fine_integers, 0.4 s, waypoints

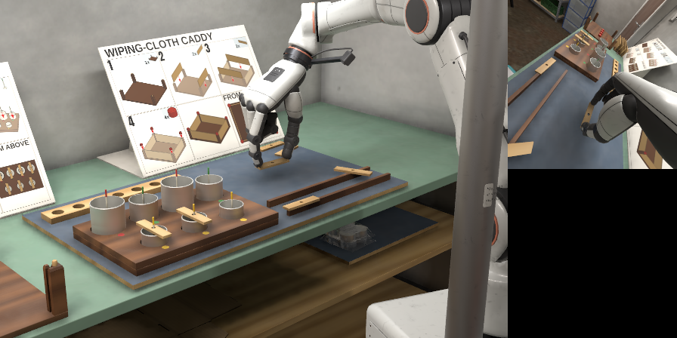R 607 186 863, 0 0 -100, -30 96 0, 31, tips 21 33 176, 21 109 178, 9 63 92, -14 59 82, -31 59 74. Base. Camera -908 773 1413, 89 -32 -34, -34 -94 -1
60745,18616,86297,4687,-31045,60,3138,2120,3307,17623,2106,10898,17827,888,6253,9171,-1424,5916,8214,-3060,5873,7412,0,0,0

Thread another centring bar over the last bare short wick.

57468,20955,88214,1247,-31391,-1,1671,2154,3667,17565,2137,10478,17795,888,6304,9164,-1424,6018,8114,-2985,5827,7429,4,3,-1
